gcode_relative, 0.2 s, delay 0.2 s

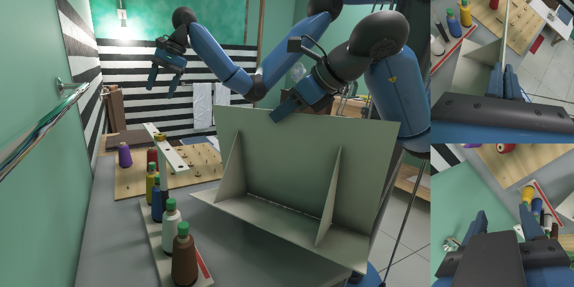R 626 -396 351, 37 -13 -92, -72 59 -37, 60. L 475 -31 328, 8 -72 -69, -94 -27 18, 7. Base. Camera 877 302 443, -52 -77 -36, -83 56 2

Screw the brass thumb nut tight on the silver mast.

T2 G91 G1 X0.0 Y0.0 Z0.0 A0.0 B0.0 C0.0 S0.0
M100 (base) 8.4 34.1 -3.4
